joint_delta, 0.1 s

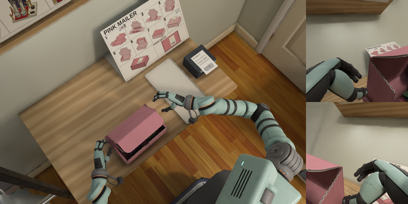R joints 42 40 -27 118 41 -52 73, 557 -58 1019, 38 65 -65, 82 8 56, 47, tips 12 8 104, 18 70 105, 3 66 105. L joints 38 78 -36 113 48 -8 66, 558 219 1002, 37 -67 -64, -82 9 -57, 23, tips 12 -21 104, 17 -57 105, 3 -56 105. Torso joints 218. Base. Camera 217 257 2222, 28 -23 -93, -64 -77 0

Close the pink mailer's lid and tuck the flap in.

R544509492518541385545513t500495500i500505500m500509501 L708565252469564565465499t500499500i500499500m500500500 B500500500
